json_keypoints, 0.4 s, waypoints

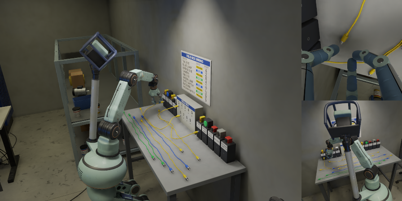R 496 322 105, 16 19 -97, -90 44 -6, 20, tips 0 -34 147, 8 5 146, -8 5 146. Base. Camera -449 -1506 937, 41 84 -37, 88 -46 -7
{"arm": {"points": [477.1, 300.0, 221.3, 513.6, 313.6, 106.1, 478.2, 331.0, 103.7], "thumb": [0.0, -33.9, 146.8], "index": [8.4, 4.9, 146.4], "middle": [-8.1, 5.2, 146.4]}, "base": [0.0, 0.0, 0.000]}

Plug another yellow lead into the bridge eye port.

{"arm": {"points": [513.8, 303.4, 182.3, 539.9, 331.8, 67.0, 500.9, 331.3, 64.7], "thumb": [0.0, -33.7, 146.5], "index": [8.3, 4.6, 146.2], "middle": [-7.7, 4.8, 146.3]}, "base": [0.3, 0.0, 0.000]}
